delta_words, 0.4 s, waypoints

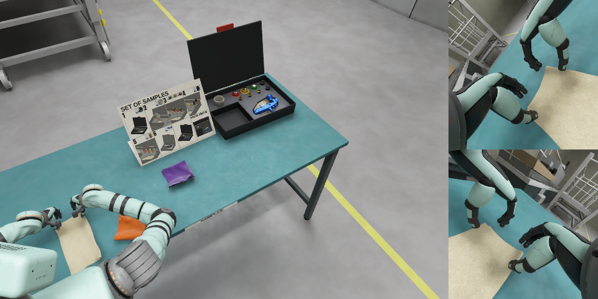R -612 1145 671, -23 96 -16, -74 -6 67, 40, tips 12 13 105, 18 65 105, 3 66 106. L -681 1145 622, 5 100 1, 26 0 -97, 39, tips 13 -13 104, 18 -65 105, 3 -65 105. Base. Camera 1180, 0 75 66, 100 0 0

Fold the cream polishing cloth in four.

R left 2 down 16 tipaway 0 open 1t500500500i500499500m500499500 L right 2 down 18 tipright 1 close 1t500500500i500500500m500501500 B500500500
